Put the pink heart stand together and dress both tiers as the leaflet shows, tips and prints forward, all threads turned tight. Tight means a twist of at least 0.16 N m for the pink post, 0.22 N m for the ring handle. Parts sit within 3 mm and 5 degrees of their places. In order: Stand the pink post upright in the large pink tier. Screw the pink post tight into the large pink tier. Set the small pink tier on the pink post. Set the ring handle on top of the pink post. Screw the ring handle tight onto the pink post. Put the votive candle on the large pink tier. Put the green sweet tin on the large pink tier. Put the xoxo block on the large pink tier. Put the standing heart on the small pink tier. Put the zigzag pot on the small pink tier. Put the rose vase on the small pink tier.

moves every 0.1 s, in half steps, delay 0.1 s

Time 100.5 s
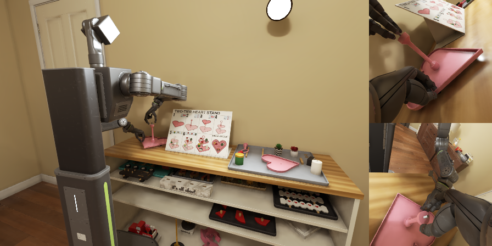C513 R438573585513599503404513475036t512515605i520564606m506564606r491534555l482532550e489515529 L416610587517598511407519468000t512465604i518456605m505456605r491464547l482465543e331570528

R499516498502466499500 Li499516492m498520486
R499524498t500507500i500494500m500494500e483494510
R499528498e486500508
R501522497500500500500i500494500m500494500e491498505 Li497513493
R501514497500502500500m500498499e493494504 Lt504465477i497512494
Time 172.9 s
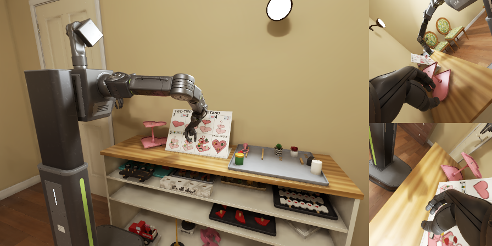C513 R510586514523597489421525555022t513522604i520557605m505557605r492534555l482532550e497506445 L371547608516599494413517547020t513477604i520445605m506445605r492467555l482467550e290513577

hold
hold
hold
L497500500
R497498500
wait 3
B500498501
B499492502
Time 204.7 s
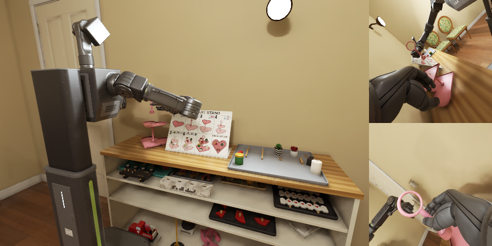C513 R440538572401501511511503599007t513529605i520549606m505549605r492536547l481535543e501533472 L377548606516599494413517546020t513477604i520445605m506445605r492467555l482467550e295514573

B502522493
B501512496
hold
hold
hold
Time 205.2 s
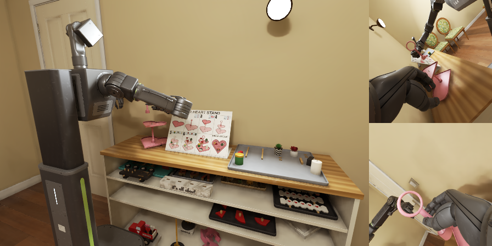C513 R435538574401501513513503599007t513529605i520549606m505549605r492536547l481535543e496533474 L372547609516599494413517547020t513477604i520445605m506445605r492467555l482467550e291514577

hold
hold
R502514513
R510530527e483534524
R517550545e470554541
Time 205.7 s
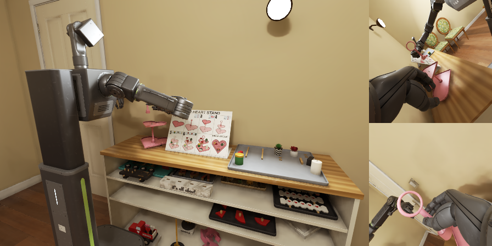C513 R436539575401501512512503599007t513529605i520549606m505549605r492536547l481535543e495534475 L372547609516599494413517547020t513477604i520445605m506445605r492467555l482467550e291514577

R519560555e459566549
R518558553500500500500e457562547
R514548544e462552539
R508528526e474534526
hold
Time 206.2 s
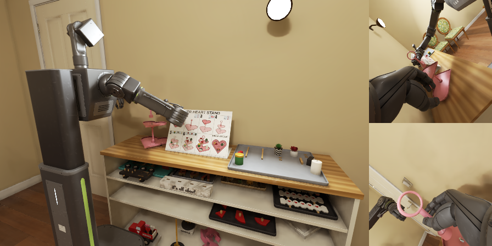C513 R439550585401500512512503599007t513529605i520549606m505549605r492536547l481535543e488545483 L372547609516599494413517547020t513477604i520445605m506445605r492467555l482467550e291514577

hold
R499500498
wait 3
R500498497
R502498496
hold
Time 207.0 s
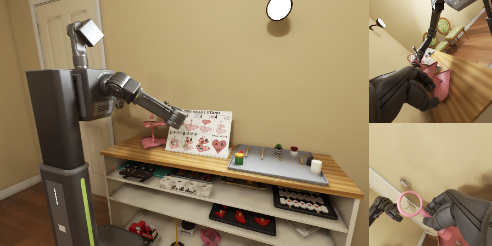C513 R440551586401501512512503599007t513529605i520549606m505549605r492536547l481535543e487546483 L372547609516599494413517547020t513477604i520445605m506445605r492467555l482467550e291514577

hold
hold
hold
L517506490500490500500
R499500496500498500500 L539518482500480500500
L572534471500462500500
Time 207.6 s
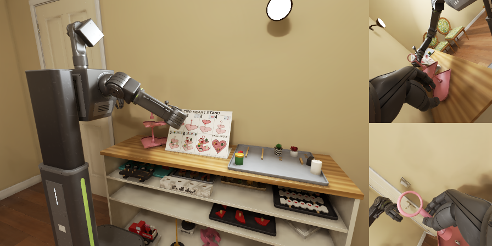C513 R440551586401501512512503599007t513529605i520549606m505549605r492536547l481535543e487546483 L373548609516599494412517545020t513477604i520445605m506445605r492467555l482467550e291514577

L598546462501448502500
R500498497 L617554457503438500500
L625556451502434499500e543508519
Re496506501 L628556449502432496500
L630554448502434496500
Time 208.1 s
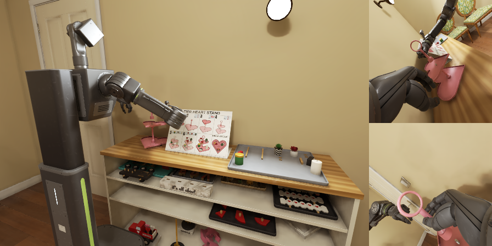C513 R440551586401501511511503599007t513529605i520549606m505549605r492536547l481535543e487546483 L393558602514599501402514510020t513477604i520445605m506445605r492467555l482467550e297516579

L624550450502438496500
L613544455502444496500
L590534464502454496500
L566526473502464496500
L540514484
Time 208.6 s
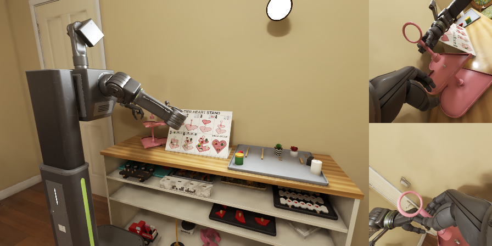C513 R440551586401501511511503599007t513529605i520549606m505549605r492536547l481535543e487547483 L416568594514599507405515472020t513477604i520445605m506445605r492467555l482467550e314524583

hold
Rt501513495i499494498
hold
hold
L499512498502500499500
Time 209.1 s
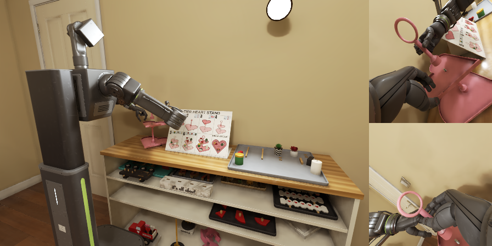C513 R440551586401501511511503599007t512529604i520549606m505550605r492536547l481535543e487547483 L419569593514599508407516466020t513477604i520445605m506445605r492467555l482467550e316526583

L499526498502500496500
L499536498
L499534498
L499522498
L499512498
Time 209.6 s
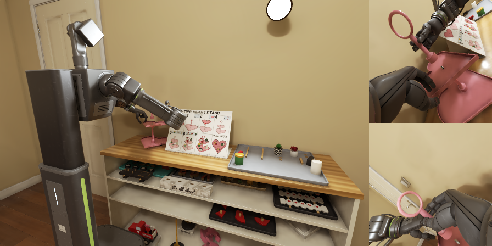C513 R440551586401501511511503599007t512530604i520549606m505550605r492536547l481535543e487547483 L420574593516598509408518466020t513477604i520445605m506445605r492467555l482467550e316529582

hold
Lt500497500i500502500m500502500
Lt500495500i500504500m500504500
Li500505500
Lt500496500i500505500m500504500
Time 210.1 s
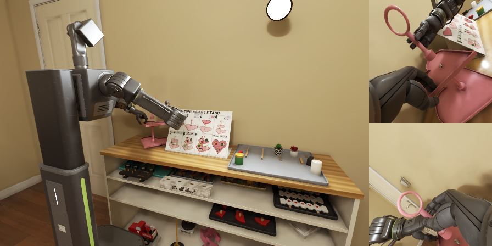C513 R440551586401501511511503599007t512530604i520549606m505550605r492536547l481535543e487547483 L420576593516598509408518466015t513474604i520447605m506447605r492467555l482467550e316530582

Lt500496500i500505500m500504500
Lt500496500i500505500m500504500
Lt500496500i500505500m500504500
Lt500496500i500506500m500504500
Lt500495500i500505500m500504500
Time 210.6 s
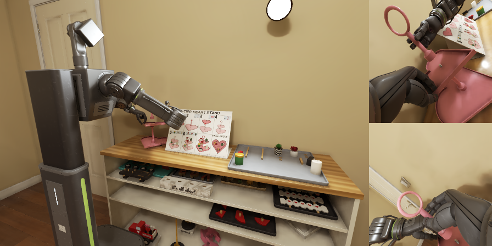C513 R440551586401501511511503599007t512530604i520549606m505550605r492536547l481535543e487547483 L420575593516598509408518466003t513469605i520454606m506453605r492467555l482467550e316530582

Lt499500500m500504501
Rt503513496m499494497 Lt500492497i498505498m499503499
Lt503477489i496512494m499509494r500499498l500500498
Lt505464478i495518490m498515489r500500497l501500498
Lt506463476i495520489m498516489
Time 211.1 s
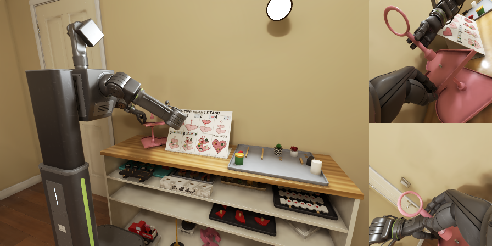C513 R440551586401501511511503599007t513529604i520549606m505549605r492536547l481535543e487547483 L420575593516598509408518466000t512466604i519456606m505456605r492466554l482467549e316529582

Lm498516489r500500498l501499498
L499500498503500500500i495521489r500500498
L499500498506500501500t506465477m498517489r500500498l500500498
L498500497r500500498l500500498
L498500497504500499500
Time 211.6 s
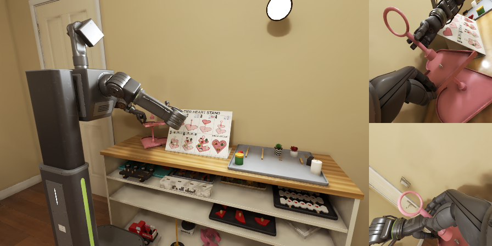C513 R440551586401501511511503599007t513529604i520549606m505549605r492536547l481535543e487547483 L420575593516598511408519466000t512465604i520457606m505456604r492466551l482467546e316530582

Lr500500498l500500498
hold
hold
Lr499499499l500499499
R496506498 L499500498501500502500
R496520498503502500500t501513496m500495498e481526501 L499500498502498503500
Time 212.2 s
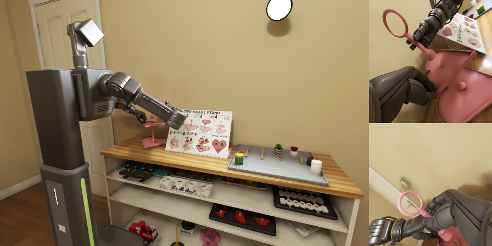C513 R440551586401501511511503599007t513529604i520549606m505549605r492536547l481535543e487547483 L420575593516598512408519466000t512465604i520457606m505456604r492466548l482466544e316530581

R493534497504502499500e471536501 L499498496505498504500
R493540497507502500500 L499498496506498505500r500499499l500499499
R493534497
hold
hold
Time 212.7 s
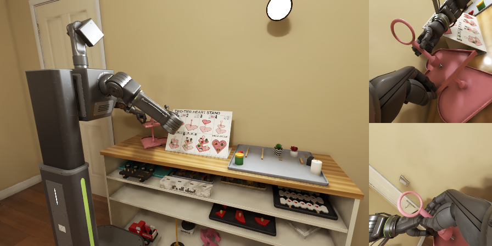C513 R439558585401500512512500599007t512529605i520549606m505550605r492536547l481535543e482553483 L420575593514598515408518466000t512466604i520457606m505456605r491465547l482465543e317530582

L499498498501500502500
hold
hold
R499500498497500500500
R499500498496498498500
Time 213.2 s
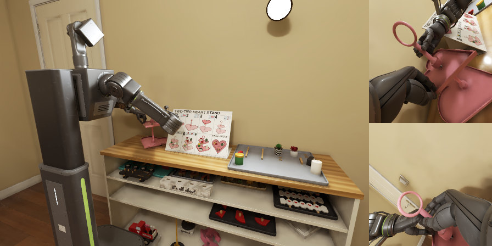C513 R439558585401500512512500599007t512529605i520549606m505550605r492536547l481535543e482553483 L420575593513598515408517466000t512466604i520457606m505456605r491465547l482465543e317530582

R499504498
R499510498
R499514498
R497516500
hold
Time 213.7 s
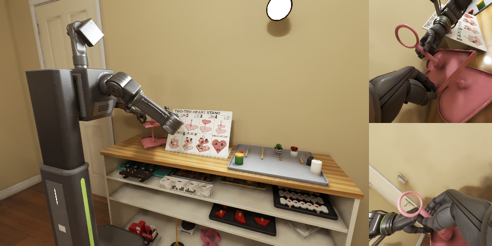C513 R439560585401501511511501599007t512529605i520549606m505550605r492536547l481535543e482553483 L420575593513598515408517466000t512466604i520457606m505456605r491465547l482465543e317530582

hold
R499500498
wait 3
Rt501510497i499495499m500496499
Rt500503499i500498499m500499499
Rt500499500i500501500m500501500
Rt500499500m500501500
Rt500498500i500502500m500502500
Rt500498500i500503500m500503500
Rt500495500i500507500m500506500r500499501l500500501
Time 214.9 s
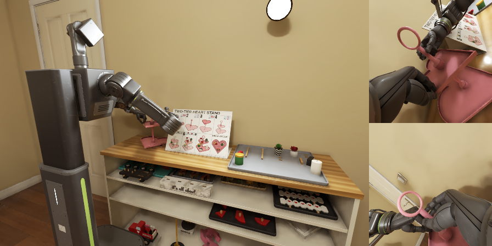C513 R439561585401501511511501599011t512527605i520551606m505551605r492536547l481535543e481554483 L420575593513598515408517466000t512466604i520457606m505456605r491465547l482465543e317530582

Rt500493500i500508500m500507500l500500502
Rm500505500r500499504l500499503
Rl501498505
Rr500499506
Rl500500502
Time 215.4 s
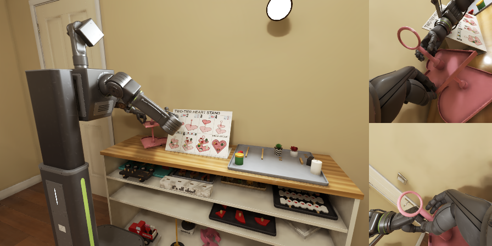C513 R439561585401501511511501599026t512520605i520559606m505558605r492535550l482534547e481554483 L420575593513598515408517466000t512466604i520457606m505456605r491465547l482465543e317530582

Rr500499504l500500501 Lt506465478r500499500
Rr500500502l500500501
R499500498
R500500497
R502500499498500497500t500498500i499501499m500502500
R502496499496496483500t500493500i499507499m500508500
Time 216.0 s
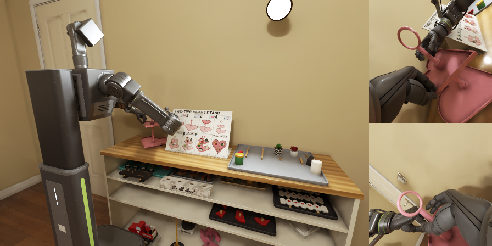C513 R439561585401501511511502599027t512519605i520559606m505559605r492534555l482533549e481554483 L420575593513598515408517466000t512466604i520457606m505456604r492464547l482465543e317530582

R502492499493492466500t500487500i500513500m500513500
R507486500491486450500t500487500i500513500m500513500
R514482502491484438500
R523474508489482432500
R526466513488482428500
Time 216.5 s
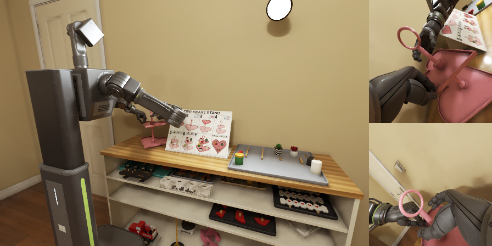C513 R441560586406533502504505600055t512506605i520573605m505573605r492534555l482533549e489541487 L420575593513598515408517466000t512466604i520457606m505456604r492464547l482465543e317530582

R523458518487482426500e530398557
R518452522487482426500
R508448521487482426500
R502446520487480426500
R493446517487480426500
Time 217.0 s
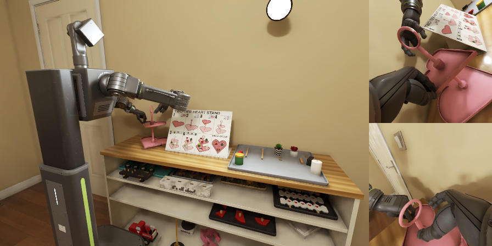C513 R446553589434574486495514599056t512505605i520573605m505574605r492534555l482533549e493523499 L420575593513598515408517466000t512466604i520457606m505456604r492464547l482465543e317530582

R488448514489480425500
R483452510489480425500e473416573
R480456507487482426500e467402572
R477460506488482428500e460390568
R478468503489484432500e453392562
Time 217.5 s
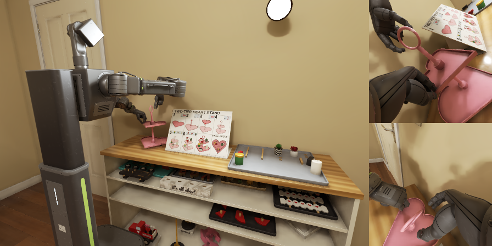C513 R444544591480594473492526596056t512505605i520573605m505574605r492534555l482533549e488505513 L420575593513598515408517466000t512466604i520457606m505456604r492464547l482465543e317530582

R482492503493488451500e461416545
R490516500495492472500e474448526
R496532498e486476512
R500536497e495492503
R500526497
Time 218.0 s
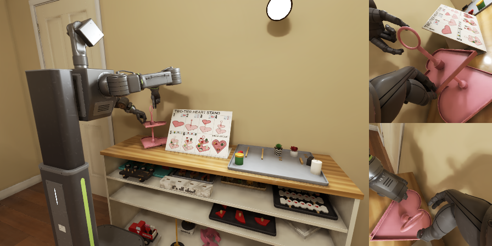C513 R443546592503595469493531595056t512505605i520573605m505574605r492534555l482533549e483493518 L420575593513598515408517466000t512466604i520457606m505456605r492464547l482465543e317530582

hold
R498504497
hold
hold
R486500488
R474500477
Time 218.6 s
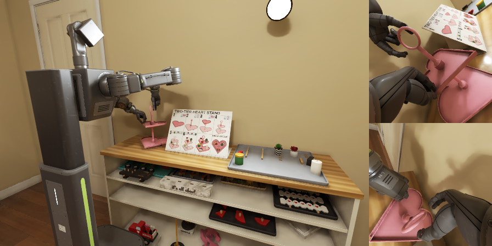C513 R443548591503595469493531595056t512505605i520573605m505574605r492534555l482533549e483493518 L420575593513598515408517466000t512466604i520457606m505456605r492464547l482465543e317530582

R460498474 Lt505466479i494521488m499517488
R452498480
R450498501
R452500519
R463500538t503500500
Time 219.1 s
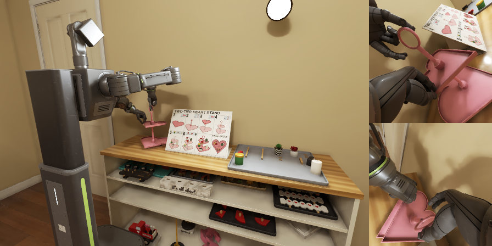C513 R435548589503595469493531595057t510504605i520573605m505574605r492534555l482533549e481493521 L420575593513598515408517466000t512466604i520457605m505456604r492464547l482465543e317530582

R480500548
R502498552t504502500
R522498548t503504500e478504521
R539498534e491504509
R550500516t500505500e505500497
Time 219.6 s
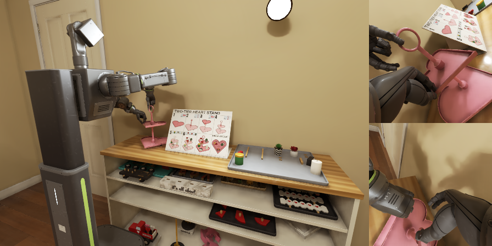C513 R434549598503595469493531595058t515503604i520573605m505574605r492534555l482533549e475494526 L420575593513598515408517466000t512466604i520457606m505456604r492464547l482465543e317530582

R553500495t498504500e521502481
R549500475t497504500
R536500457t496502500
R521498446t495500500
R500498444t494499500
